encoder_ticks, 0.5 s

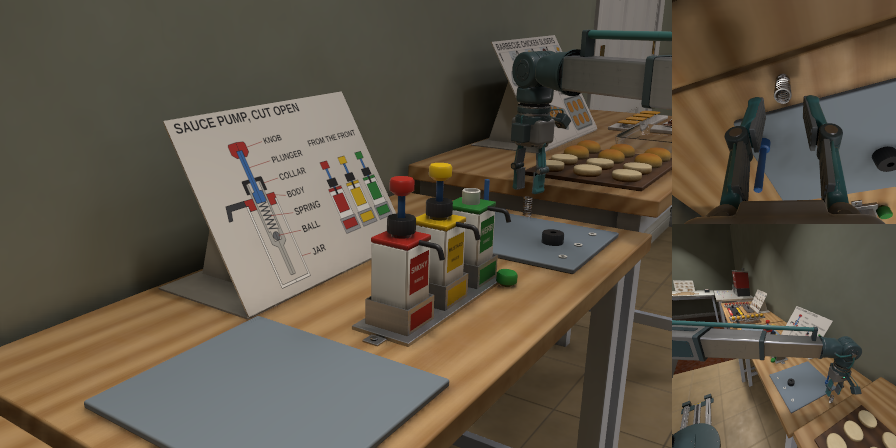R joints 28 89 175 175 0 -89 -103, 762 -385 68, 0 0 -100, -96 27 0, 36. Torso joints 639. Base. Camera 225 993 425, 57 -77 -29, -80 -59 -1
2371,3061,175,175,2048,1034,880,36,639,0,0,2048

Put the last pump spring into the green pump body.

2373,3054,176,176,2047,1041,877,36,639,0,0,2048
